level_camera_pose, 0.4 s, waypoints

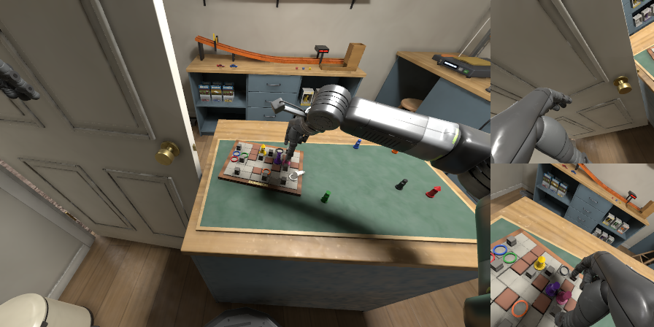R 141 377 455, -16 99 -2, 11 4 99, 46, tips 15 4 124, 15 85 125, 6 44 75, -10 40 66, -21 39 59. L -373 141 258, 0 100 0, 14 0 -99, 96, tips 15 12 123, 21 -106 124, 4 -106 125, -13 -107 122, -28 -104 102. Base. Camera 1331, 1 70 71, 100 -1 0
R535594364484599498511504599046t500500500i500500500m500500500r500500500l500500500 L407535314500600500514500401096t500500500i500500500m500500500r500500500l500500500 B500500500

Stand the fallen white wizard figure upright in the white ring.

R542595361461591488491509599021t500517500i500480500 L407535314500600500513500401096 B500499500
